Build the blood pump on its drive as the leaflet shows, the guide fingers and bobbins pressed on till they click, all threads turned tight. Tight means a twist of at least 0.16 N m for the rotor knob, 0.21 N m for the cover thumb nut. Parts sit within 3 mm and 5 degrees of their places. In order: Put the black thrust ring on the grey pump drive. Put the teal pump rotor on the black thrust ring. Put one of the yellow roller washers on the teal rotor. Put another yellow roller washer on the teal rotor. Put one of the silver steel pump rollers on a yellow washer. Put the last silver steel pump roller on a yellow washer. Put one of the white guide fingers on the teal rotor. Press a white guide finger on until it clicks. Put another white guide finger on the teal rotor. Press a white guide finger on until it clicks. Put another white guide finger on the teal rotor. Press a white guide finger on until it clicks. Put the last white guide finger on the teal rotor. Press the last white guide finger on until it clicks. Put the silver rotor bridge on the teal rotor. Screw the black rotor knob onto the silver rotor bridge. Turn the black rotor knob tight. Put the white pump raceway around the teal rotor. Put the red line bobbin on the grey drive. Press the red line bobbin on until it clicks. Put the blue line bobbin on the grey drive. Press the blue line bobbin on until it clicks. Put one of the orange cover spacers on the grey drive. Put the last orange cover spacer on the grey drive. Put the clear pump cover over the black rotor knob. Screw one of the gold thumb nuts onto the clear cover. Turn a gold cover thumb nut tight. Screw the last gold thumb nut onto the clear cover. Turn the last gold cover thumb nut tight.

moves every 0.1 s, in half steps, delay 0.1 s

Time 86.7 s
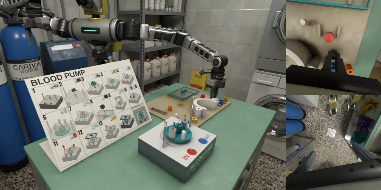C523 R375534481500600500595500470110e315491520 L600605475500600500582500558011e558528529

L492458488
L479448475
L464444455
L450448438e507492478
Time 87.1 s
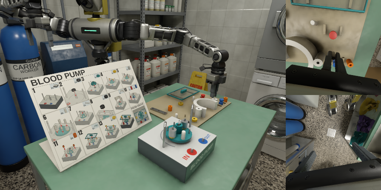C523 R375534481500600500595500470110e316491520 L598597472500600500582500558011e559524530

L442466426
L437482420
L435488418
L433486418
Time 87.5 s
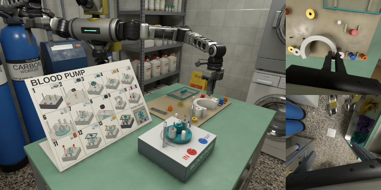C523 R375534481500600500595500470110e316491520 L585589456500600500582500558011e560522523

L433486418
L435488418e504498430
L435488418e500498426
L435486420e493498424
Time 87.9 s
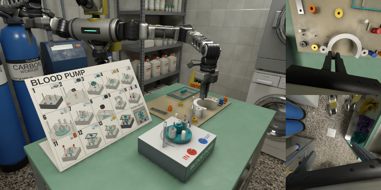C523 R375534481500600500595500470110e316492520 L571586438500600500582500558011e562521509

L435486418
L435488418
L435490420
L435486418
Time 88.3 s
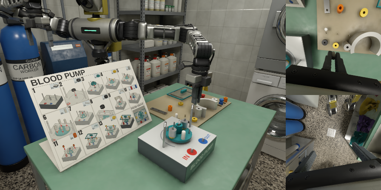C523 R375534481500600500595500470110e316491520 L556583420500600500582500558011e560519491

L433486418
L433488418
L435488418
L435486418
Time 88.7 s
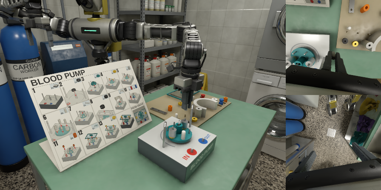C523 R375534481500600500595500470110e316491520 L541580401500600500582500558011e552516472

L437486420
L440490426e432492426
L450502438e436494440
L464512453
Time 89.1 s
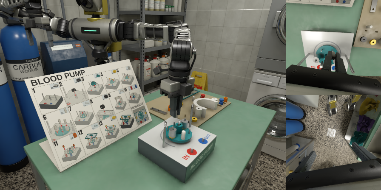C523 R375534481500600500595500470110e316491520 L527578384500600500582500558011e538515455

L481516477
L496512492
hold
L500502500
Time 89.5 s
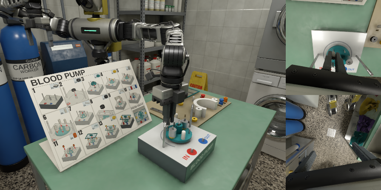C523 R375534481500600500595500470110e316491520 L522580377500600500582500558011e531516448

hold
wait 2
L500502502
hold
L500504502
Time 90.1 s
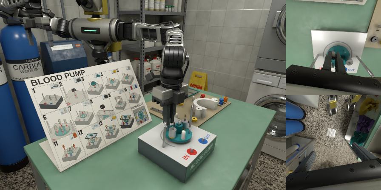C523 R375534481500600500595500470110e316491520 L522581377500600500582500558011e531516449

L500508502
L500510500
L500510500
L498510500
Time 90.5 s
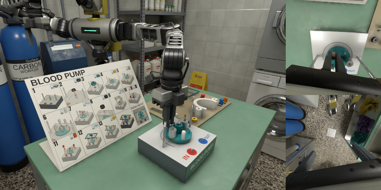C523 R375534481500600500595500470110e315491520 L522582378500600500582500558011e531517449

L500510500
L500508500
L500508500
L500510500
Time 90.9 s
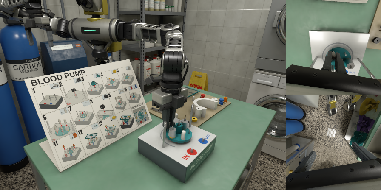C523 R375534481500600500595500470110e315491520 L522584378500600500582500558011e531518449

L500510500
L500506500
hold
hold
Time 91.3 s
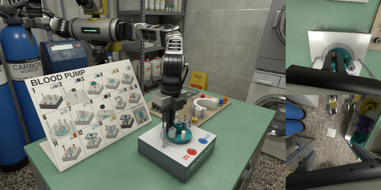C523 R375534481500600500595500470110e315491520 L522586378500600500582500558011e531518448

L500500500500498500510
L500500500500498500507
hold
hold
L500498500
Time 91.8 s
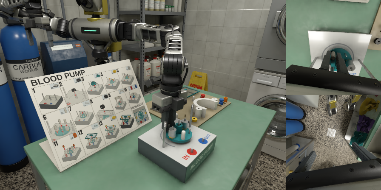C523 R375534481500600500595500470110e315491520 L522586378500600500581500558018e531518448

L500488500
L500476500
L500470500
L500472500
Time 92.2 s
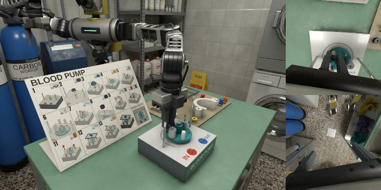C523 R375534481500600500595500470110e316491520 L522583378500600500581500558018e531517449

hold
hold
hold
L500500500500500500482
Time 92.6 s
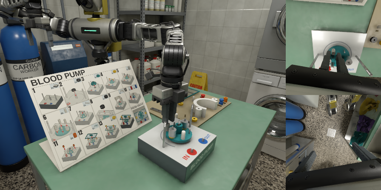C523 R375534481500600500595500470110e315491520 L522580378500600500581500558018e531516449

L500500500
hold
hold
L500504500
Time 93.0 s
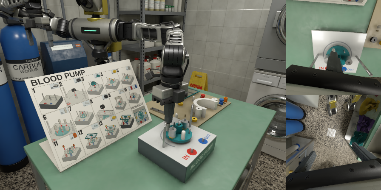C523 R375534481500600500595500470110e315491520 L522580378500600500581500558000e531516449

L500512500
L500520500
L500528500
L500536500
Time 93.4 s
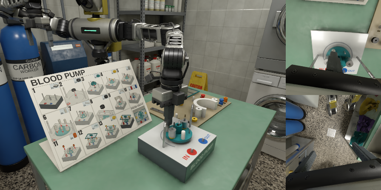C523 R375534481500600500595500470110e316491520 L522582377500600499581501558000e531517449

L502546502
L504554502
L504554502506502500500
hold
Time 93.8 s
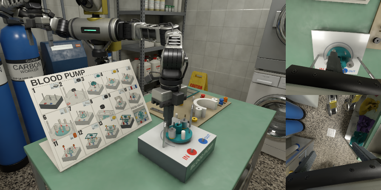C523 R375534482500600499595500470110e315491520 L522582377500600497581502559000e531518448

hold
hold
L504530504
L504508504
Re500498502 L504488502e504486502
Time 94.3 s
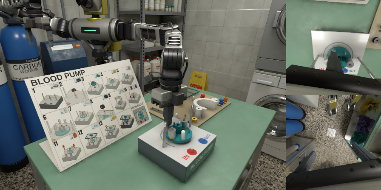C523 R375534481500600499595500470110e315491520 L522582377500600499581501558000e530518448

L502470502
L498460502
L502468504500500500522
L513484522
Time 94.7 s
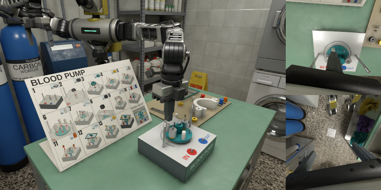C523 R375534481500600500595500470110e316491520 L522577378500600500582500558000e531515449

L523496543498500498500
L536506567496500498500
L543514583
L545518589498500498500
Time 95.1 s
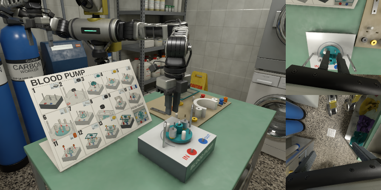C523 R375534481500600500595500470110e316491520 L527575387501600499582500558022e541514458

L545520589498500498500
L545520589498500498500
L547520588498500498500
L547518588498500498500
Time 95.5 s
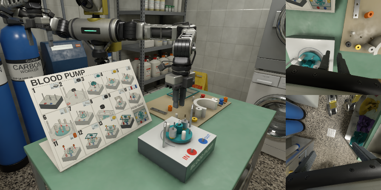C523 R375534481500600500595500470110e316491520 L537579407503600496581500558022e555517478

L547518588e525518597
L545518589498500498500e519518599
L545520589498500498500e511518600
L547520588498500498500e503514598
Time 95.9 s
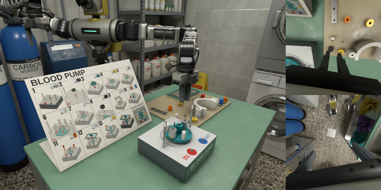C523 R375534481500600500595500470110e316491520 L548583426504600494581500558022e561521500

L547520588498500498500e495512598
L545518589498500498500
L545520589498500498500
L547518588498500498500
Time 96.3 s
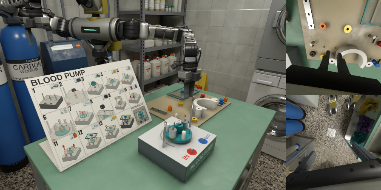C523 R375534481500600500595500470110e315490520 L558587446506599492581500558022e560523522

L547518588498500498500e471506587
L547518586498500498500
L543518583498500498500
L534526567e476478549
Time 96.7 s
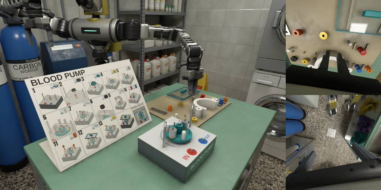C523 R375534481500600500595500470110e316491520 L568592466507599490582500558022e554524542

L524532547500500498500e489468522
L513524524e500466504
L504514506e504478496
L500506500e504486494
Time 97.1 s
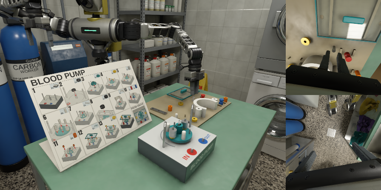C523 R375534481500600500595500470110e316491520 L574597477508599489582500558022e551518548

L500502500e504482494
hold
hold
hold
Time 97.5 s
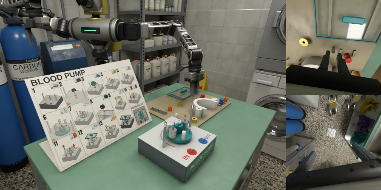C523 R375534481500600500595500470110e316491520 L574598477508599489582500558022e552515547

hold
L500514498498500500500e504494492
L498530498e509486482
L498532500e511480478
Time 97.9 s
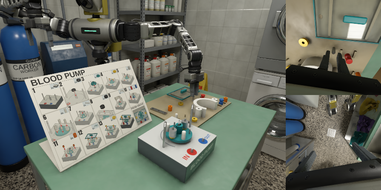C523 R375534481500600500595500470110e316491520 L574600477508599488582500558022e552514546

L500528500e511480476
L500518500e507488484
L500506500
hold
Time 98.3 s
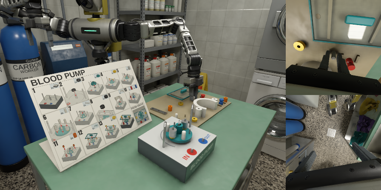C523 R375534481500600500595500470110e316491520 L574605477508599488581500558022e554511541

hold
L500500500500500500478
hold
hold
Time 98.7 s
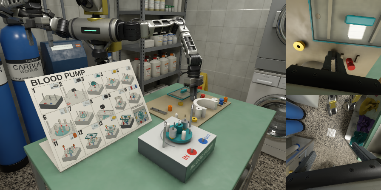C523 R375534481500600500595500470110e316491520 L574605477508599488581500558011e554511541

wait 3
L500490500
L500476496
L493462482
L489454466
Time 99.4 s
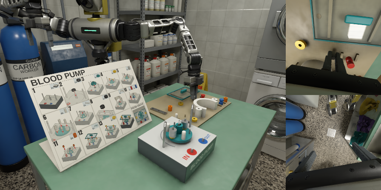C523 R375534481500600500595500470110e316491520 L574603476508599488582500558011e554510542

L482446447
L476444429
L473448419e520506449
L473456413
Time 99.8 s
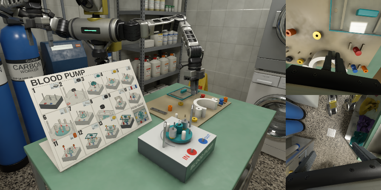C523 R375534481500600500595500470110e316491520 L570591465508599488582500558011e556507536

L473462411
L471464409
L469466409
L469466409e509520420
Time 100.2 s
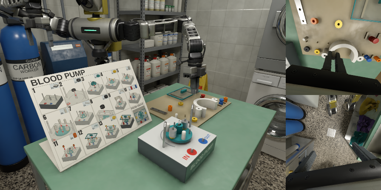C523 R375534481500600500595500470110e316491520 L564582445508599488581500558011e561509521

L471466409
L471466409
L471466409
L471466409
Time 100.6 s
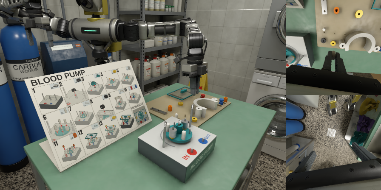C523 R375534481500600500595500470110e316491520 L557574425508599489581500558011e562513503

L471466409
L471466409
L469466409
L469472409
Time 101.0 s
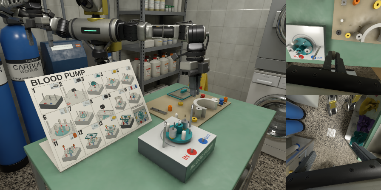C523 R375534481500600500595500470110e316491520 L550567405508599489581500558011e557517482

L471490407
L471510409500498500500e439504412
L475538419
L480560435
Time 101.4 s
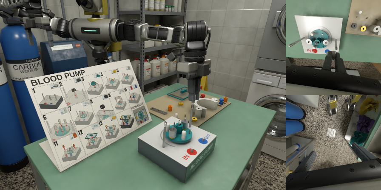C523 R375534481500600500595500470110e316491520 L543564384507599490581500559011e545519462

L489570456
L495564474
L500542488
L500520498
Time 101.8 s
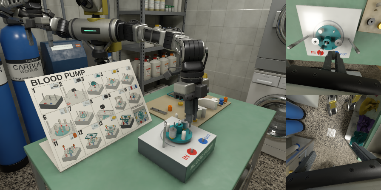C523 R375534481500600500595500470110e316491520 L540578374508599489581500559011e535523452

hold
L500502500
hold
hold
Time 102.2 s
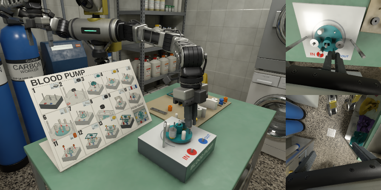C523 R375534481500600500595500470110e316491520 L540580373508599489581500559011e534524452

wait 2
L500502500
L500506498
L500508498
L500510500
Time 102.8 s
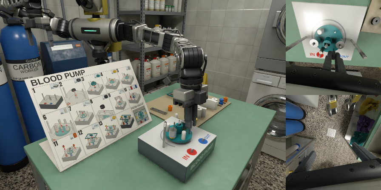C523 R375534481500600500595500470110e316491520 L540581373508599489581500559011e534525451

L500510500
L500508500
L500508500
L500510500
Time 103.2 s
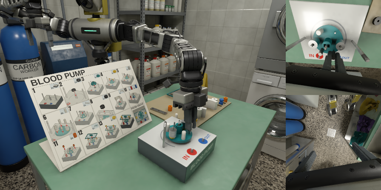C523 R375534481500600500595500470110e316491520 L540583373508599489581500559011e534525451

L500510500
L500510500
L500508500
L500506500
